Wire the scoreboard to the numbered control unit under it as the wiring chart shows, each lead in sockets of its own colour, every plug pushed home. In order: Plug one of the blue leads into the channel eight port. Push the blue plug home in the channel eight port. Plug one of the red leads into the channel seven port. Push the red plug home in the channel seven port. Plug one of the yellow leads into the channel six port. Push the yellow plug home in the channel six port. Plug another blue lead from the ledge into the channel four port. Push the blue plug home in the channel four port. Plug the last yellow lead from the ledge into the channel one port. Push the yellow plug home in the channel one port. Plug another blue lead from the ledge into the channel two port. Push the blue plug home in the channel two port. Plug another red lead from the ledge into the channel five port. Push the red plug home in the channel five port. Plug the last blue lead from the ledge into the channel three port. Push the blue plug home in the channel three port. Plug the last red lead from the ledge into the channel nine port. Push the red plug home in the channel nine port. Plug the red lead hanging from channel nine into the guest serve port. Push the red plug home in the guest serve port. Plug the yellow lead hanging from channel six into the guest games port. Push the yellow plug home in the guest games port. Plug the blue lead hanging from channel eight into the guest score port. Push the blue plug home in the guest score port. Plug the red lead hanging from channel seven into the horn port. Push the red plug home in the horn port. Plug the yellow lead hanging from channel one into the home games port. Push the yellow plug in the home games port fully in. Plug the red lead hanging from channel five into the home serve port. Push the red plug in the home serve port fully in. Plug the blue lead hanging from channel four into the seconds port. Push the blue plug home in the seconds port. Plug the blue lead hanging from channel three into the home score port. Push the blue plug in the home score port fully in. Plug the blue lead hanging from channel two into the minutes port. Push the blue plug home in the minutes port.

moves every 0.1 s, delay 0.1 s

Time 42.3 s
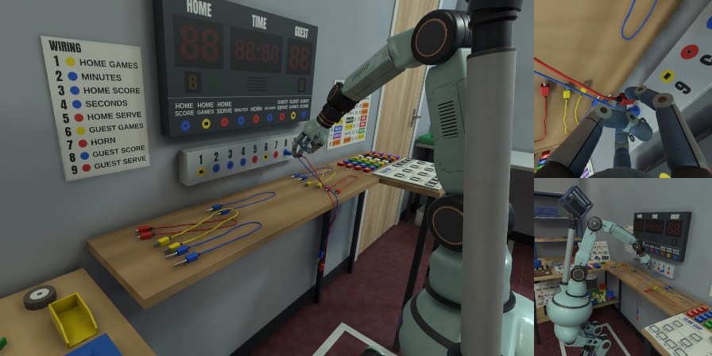C519 R530570514457583536437444553021t500528601i513504646m487504646e589482418

R480507517
R486503511
R492501506
R496501503
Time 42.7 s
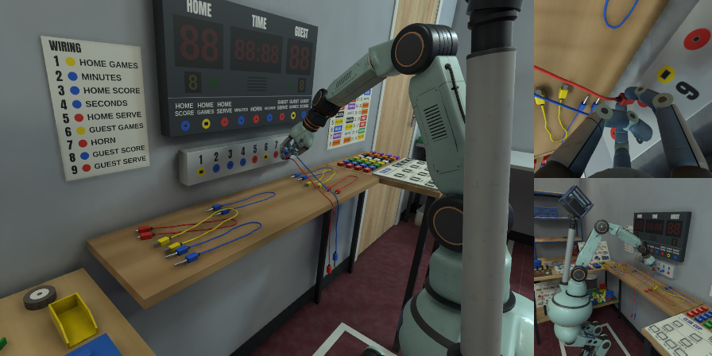C519 R521574521457582537438443554021t500528601i513504646m487504646e583486427

R499500501
hold
hold
hold
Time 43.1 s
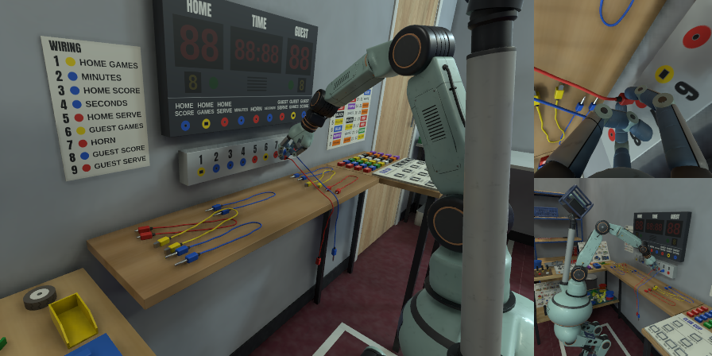C519 R521574522457582538438443554021t500528601i513504646m487504645e583486428

hold
hold
hold
hold
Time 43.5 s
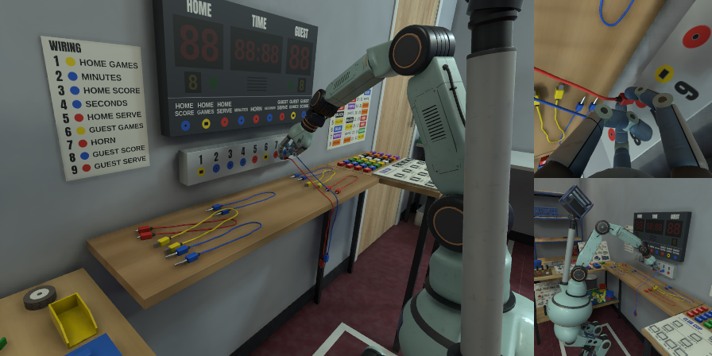C519 R521574522457582538438443554021t500528601i513504646m487504645e583486428

hold
hold
hold
hold
